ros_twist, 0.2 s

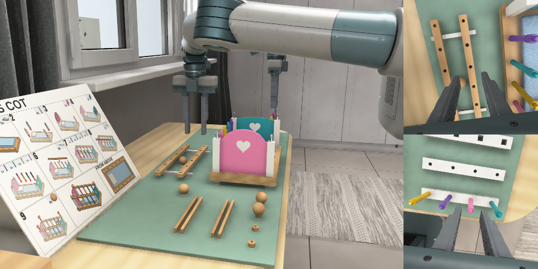R 428 -419 145, 0 0 -100, 1 -100 0, 35. L 641 -75 110, 0 0 -100, -100 0 0, 40. Base. Camera 343 985 374, 25 -94 -24, -97 -25 0

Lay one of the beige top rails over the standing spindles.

right_twist: {linear: {x: 0.000, y: 0.000, z: 0.000}, angular: {x: 0.00, y: 0.00, z: 0.00}}
right_gripper: {position: 0.035}
left_twist: {linear: {x: -0.002, y: 0.004, z: -0.132}, angular: {x: 0.00, y: 0.00, z: 0.00}}
left_gripper: {position: 0.040}
cmd_vel: {linear: {x: 0.000, y: 0.000}, angular: {z: 0.00}}
